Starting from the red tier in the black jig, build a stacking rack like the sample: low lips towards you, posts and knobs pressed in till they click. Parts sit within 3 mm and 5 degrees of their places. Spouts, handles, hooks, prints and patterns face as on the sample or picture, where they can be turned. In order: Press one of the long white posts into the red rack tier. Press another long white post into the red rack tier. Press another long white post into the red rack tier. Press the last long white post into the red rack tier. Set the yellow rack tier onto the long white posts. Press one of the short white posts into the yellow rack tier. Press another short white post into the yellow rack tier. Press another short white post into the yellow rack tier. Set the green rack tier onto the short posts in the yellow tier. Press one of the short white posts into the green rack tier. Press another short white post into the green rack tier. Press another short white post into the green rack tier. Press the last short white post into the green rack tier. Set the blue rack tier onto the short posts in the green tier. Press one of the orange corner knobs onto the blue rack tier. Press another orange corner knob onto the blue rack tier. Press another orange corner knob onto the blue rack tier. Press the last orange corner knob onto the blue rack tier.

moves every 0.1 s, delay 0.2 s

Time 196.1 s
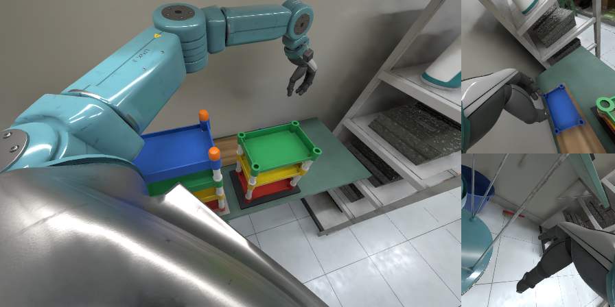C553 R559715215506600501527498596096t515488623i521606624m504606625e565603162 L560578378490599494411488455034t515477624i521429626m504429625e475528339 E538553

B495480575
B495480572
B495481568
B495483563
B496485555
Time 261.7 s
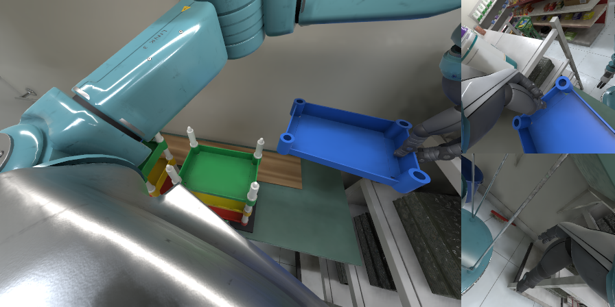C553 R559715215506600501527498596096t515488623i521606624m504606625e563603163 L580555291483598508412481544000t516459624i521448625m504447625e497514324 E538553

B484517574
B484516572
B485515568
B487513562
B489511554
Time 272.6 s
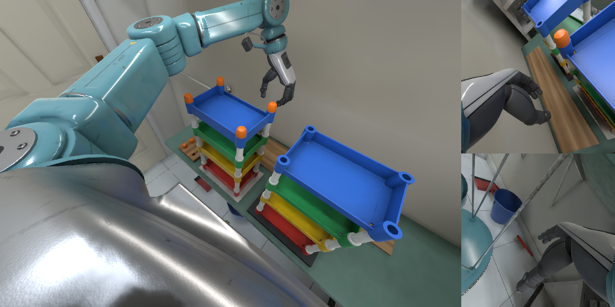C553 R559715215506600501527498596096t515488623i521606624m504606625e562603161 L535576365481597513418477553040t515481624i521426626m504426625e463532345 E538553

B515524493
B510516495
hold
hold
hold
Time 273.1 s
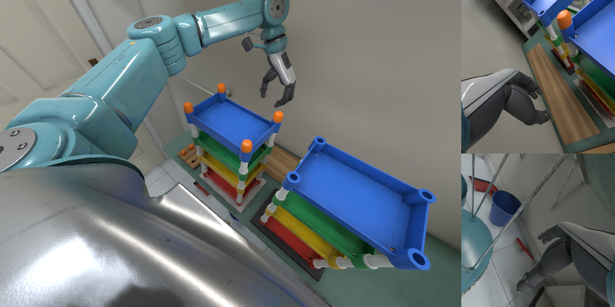C553 R559715214506600500527498596096t515488623i521606624m504606625e563603159 L535577365481597512418478553040t515481624i521426626m504426625e464532343 E538553

hold
hold
hold
hold
hold
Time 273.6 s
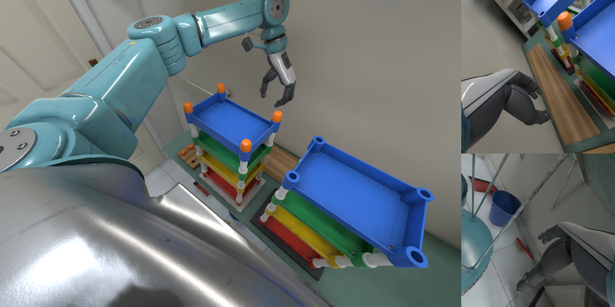C553 R559715215506600501527498596096t515488623i521606624m504606625e563603160 L535576365481597513418477553040t515481624i521426626m504426625e463532344 E538553

hold
hold
L495503505500499499500
L488507512499497499500
L480513520498495498500
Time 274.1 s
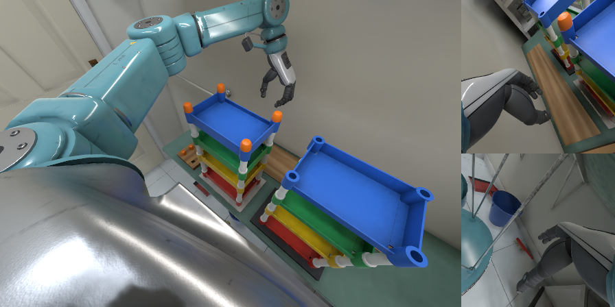C553 R559715215506600501527498596096t515488623i521606624m504606625e562603161 L535576365481597513418477553040t515481624i521426626m504426625e463533345 E538553

L476518525498493498500
L472524528498492497500
L469527529498491496500
L468531529498491496500
L468534527498491497500e483513498
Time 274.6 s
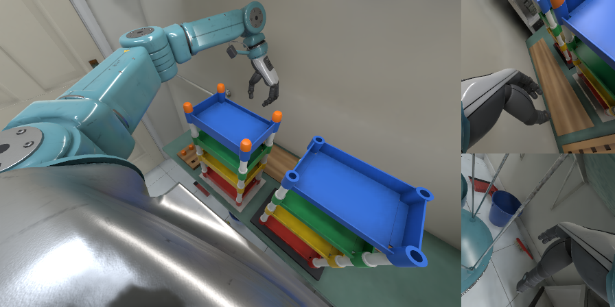C553 R559715215506600501527498596096t515488623i521606624m504606625e562603161 L525584375484598508413482545040t515481624i521426626m504426625e456537345 E538553

L470536524498491496500
L470538521499490496500
L469540516499490496500
L469540513499490496500
L467540510500490496500
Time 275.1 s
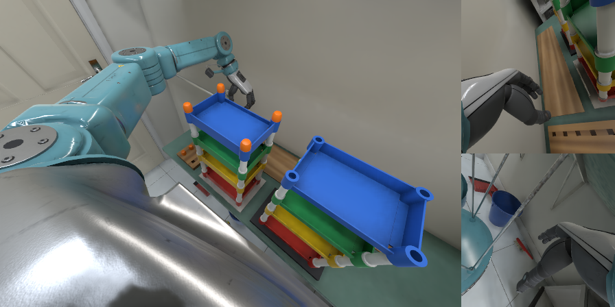C553 R559715215506600501527498596096t515488623i521606624m504606625e562603161 L508602389490600502405490530040t515481624i521426626m504426625e447546344 E538553

L465539507500490496500
L463537503500491496500
L461535500500491496500
L459533498500490496500e473509489
L458531497500490496500
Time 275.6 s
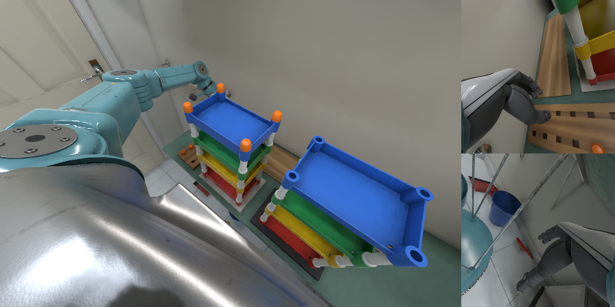C553 R559715215506600501527498596096t515488623i521606624m504606625e562603161 L489625393498600499401498510040t515481624i521426626m504426625e433558339 E538553

L461528496501492497500
L467525496501494498500
L477520497500496499500
L487516498500497499500
L495509499
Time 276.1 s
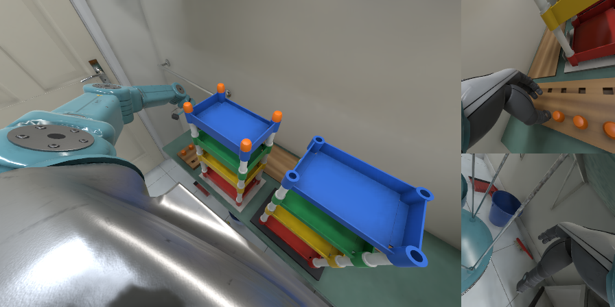C553 R559715215506600501527498596096t515488623i521606624m504606625e563603161 L470639392504600500400504496040t515481624i521426626m504426625e424561335 E538553

hold
hold
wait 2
E491500
E468500
E439500
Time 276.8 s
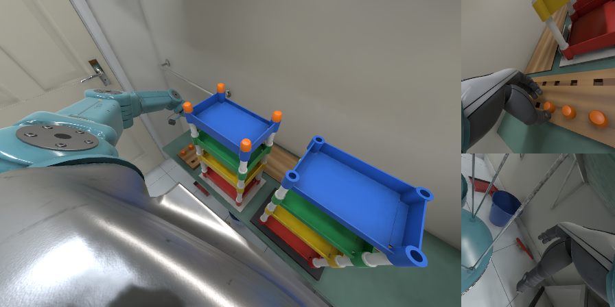C553 R559715215506600501527498596096t515488623i521606624m504606625e563603161 L466643391505600500400505493040t515481624i521426626m504426625e423563333 E538553

E419500
E419500
E441500
hold
hold
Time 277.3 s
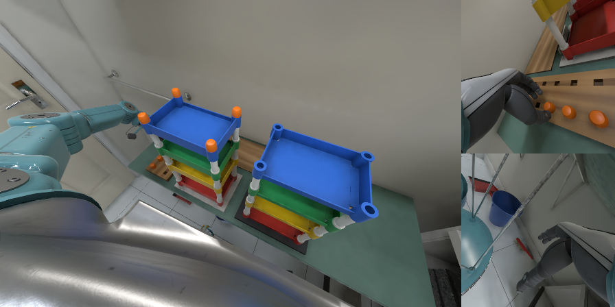C553 R561715233505600502497498600096t515488623i521606624m504606625e581603182 L421643374505600502407505464040t515481624i521426626m504426625e396563306 E521553

hold
hold
hold
hold
L499509499t500499501i500502500
L499517499t500494501i500507500m500506501
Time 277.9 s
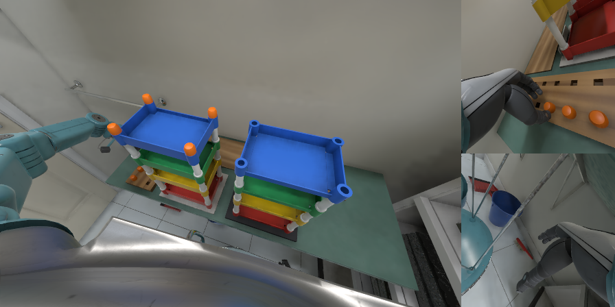C553 R561715240505600503486498599096t515488623i521606624m504606625e586603191 L405643364504600502411505454040t515481624i521426626m504426625e389563293 E514553

L500518500t500488501i500513500m500511501
L500514500t500487500i500512500m500512500
L500508500t500494500i500506500m500506500
Lt500497499m500505499
Lt501496498i499505498m500501499
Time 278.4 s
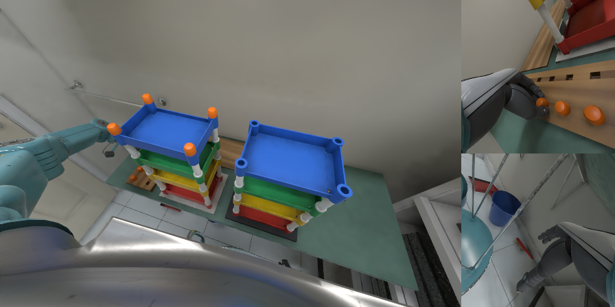C553 R561715240505600503486498599096t515488623i521606624m504606625e586603191 L405651364505600502411505454019t515470625i521437626m504437626e393568295 E514553

Lt501491498i499507498m500502499
Lt501491498
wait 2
L500499500m500502499
L500492500
L501482501
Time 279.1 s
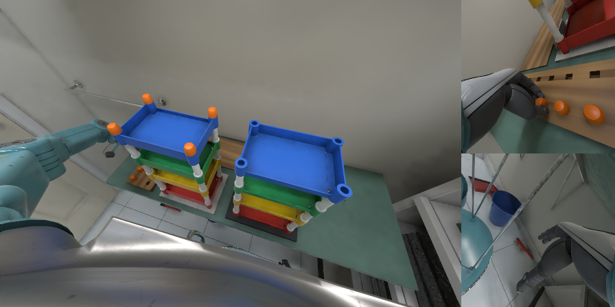C553 R561715240505600503486498599096t515488623i521606624m504606625e586603191 L405651364504600502411505454017t515470624i521438626m504437625e393568295 E514553

L505473502500501500500
L512466503500502499500
L519460505499504499500e489476499
L525455506499505499500
L529454505499505499500
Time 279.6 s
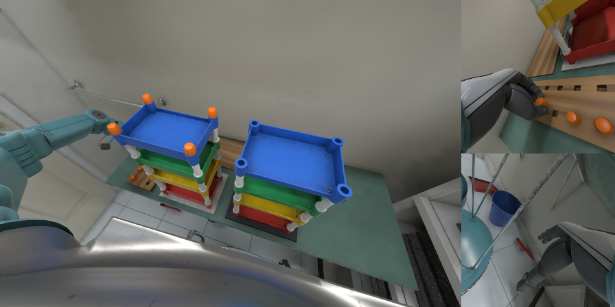C553 R561715240505600503486498599096t515488623i521606624m504606625e586603191 L408638365505600502410505456017t515470624i521438626m504438625e388562293 E514553

L531454504499505499500
L532455504499505499500
L533456503499505499500
L534457501499505499500
L535457500499505499500e505486509
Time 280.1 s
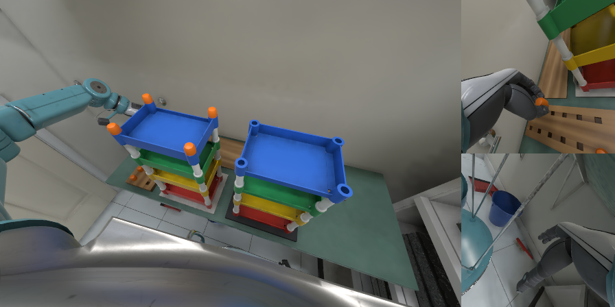C553 R561715240505600503486498599096t515488623i521606624m504606625e586603191 L424613367506600500407506464017t515470624i521438626m504438625e385551294 E514553

L537459498499505499500
L538460496500505499500
L539462494500504499500
L540464493499504499500
L542466491499504499500
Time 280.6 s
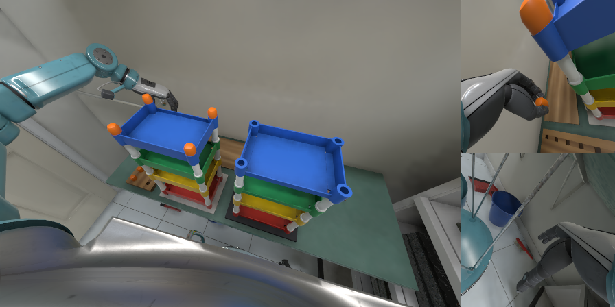C553 R561715240505600503486498599096t515488623i521606624m504606625e586603191 L446589366507600498404506473017t515470624i521438626m504438625e388544299 E514553

L544468488500504500500
L544471486501503500500e513487513
L545473484500503499500
L546475482500503499500
L547477481500503499500
